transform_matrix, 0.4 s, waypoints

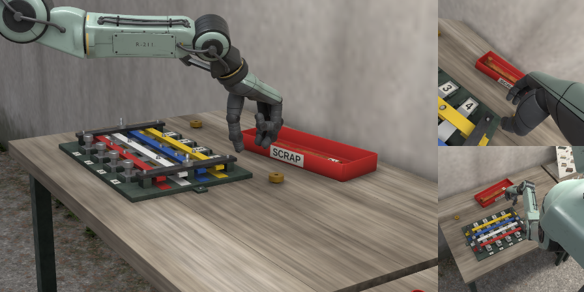R 680 -289 66, 0 1 -100, 100 -2 0, 41, tips 20 26 148, 31 86 150, 8 87 150, -13 49 80. Base. Camera -262 -1365 501, 59 75 -30, 78 -62 1
matrix: 0.017 1.000 0.001 0.680 1.000 -0.017 0.011 -0.289 0.011 0.001 -1.000 0.066; gripper: 0.041; thumb: 0.020 0.026 0.148; index: 0.031 0.086 0.150; middle: 0.008 0.087 0.150; ring: -0.013 0.049 0.080
base: 0.000 0.000 0.000

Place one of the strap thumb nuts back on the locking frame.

matrix: 0.235 0.972 0.001 0.696 0.972 -0.235 0.001 -0.344 0.002 0.001 -1.000 0.042; gripper: 0.042
